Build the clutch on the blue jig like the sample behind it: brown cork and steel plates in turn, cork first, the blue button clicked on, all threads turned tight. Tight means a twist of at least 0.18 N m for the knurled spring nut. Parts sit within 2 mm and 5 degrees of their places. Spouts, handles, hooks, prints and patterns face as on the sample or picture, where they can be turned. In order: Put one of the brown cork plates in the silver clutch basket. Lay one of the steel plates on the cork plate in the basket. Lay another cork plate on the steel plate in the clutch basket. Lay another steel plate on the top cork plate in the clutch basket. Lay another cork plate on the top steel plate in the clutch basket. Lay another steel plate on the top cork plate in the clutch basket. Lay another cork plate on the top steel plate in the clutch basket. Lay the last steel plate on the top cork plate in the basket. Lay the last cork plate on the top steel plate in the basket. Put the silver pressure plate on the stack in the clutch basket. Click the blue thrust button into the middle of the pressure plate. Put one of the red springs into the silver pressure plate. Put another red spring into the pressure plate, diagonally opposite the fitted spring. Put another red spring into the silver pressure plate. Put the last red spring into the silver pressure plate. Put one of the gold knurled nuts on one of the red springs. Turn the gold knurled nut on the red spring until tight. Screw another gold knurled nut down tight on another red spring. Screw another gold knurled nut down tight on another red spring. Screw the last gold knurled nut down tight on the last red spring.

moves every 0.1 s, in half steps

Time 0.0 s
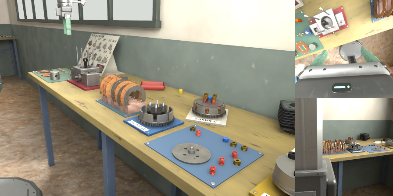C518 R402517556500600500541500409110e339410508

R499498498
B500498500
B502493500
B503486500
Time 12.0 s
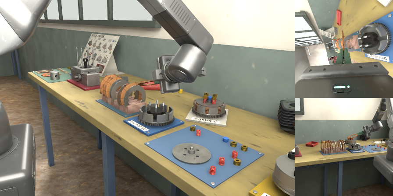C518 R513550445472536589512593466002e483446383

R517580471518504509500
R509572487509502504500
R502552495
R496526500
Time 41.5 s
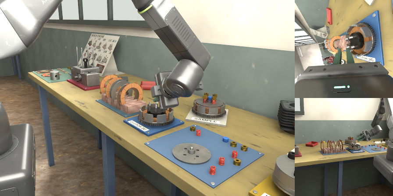C518 R510563446472550582521586454014e484449388

R464488552467490483500
R464488552466490481500
R464488549464490482500
R464488549465490484500
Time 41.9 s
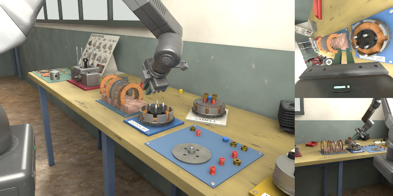C518 R502560457475573564535568436014e468440398

R464486549467492483500
R466486548467492483500
R466484548467490483500
R469484549467490483500
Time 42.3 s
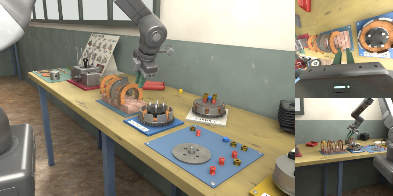C518 R495557468481589542547546425014e454436407

R468484548468490480500
R468484548468490480500
R467484546467492483500
R467484546467492483500
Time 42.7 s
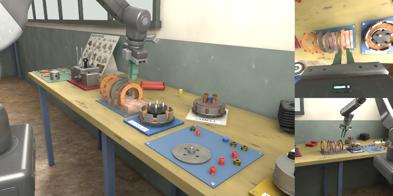C518 R489555478490597521557523421014e444437417

R470488542470492484500
R479506529478494488500
R489526514488496495500
R496522502
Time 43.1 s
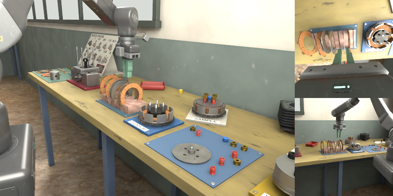C518 R483556486500600500562500422014e439442425

hold
R498498496
hold
hold
hold
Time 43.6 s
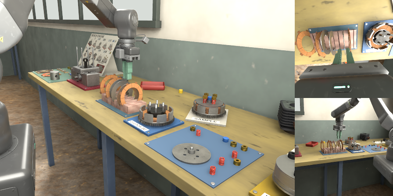C518 R483557486500600500562500422014e439442426

hold
hold
hold
R500498496
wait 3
R499512498
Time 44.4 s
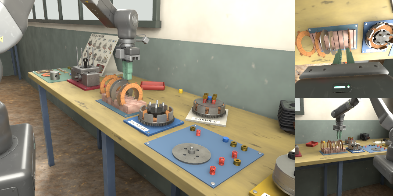C518 R483557486500600500562500422014e439442426

R499526498
R501532497
R501526497
R499516498
